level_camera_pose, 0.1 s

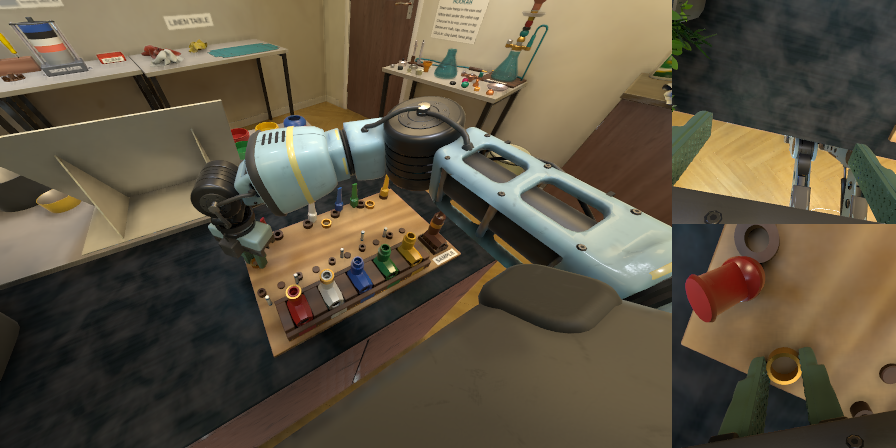R -184 436 282, 0 100 1, 93 0 -36, 25. L -375 201 39, 0 100 0, 88 0 48, 110. Base. Head -29 48. Camera 463, 0 74 67, 100 0 0
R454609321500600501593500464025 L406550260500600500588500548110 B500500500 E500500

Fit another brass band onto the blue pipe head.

R460606319500600501593500464000
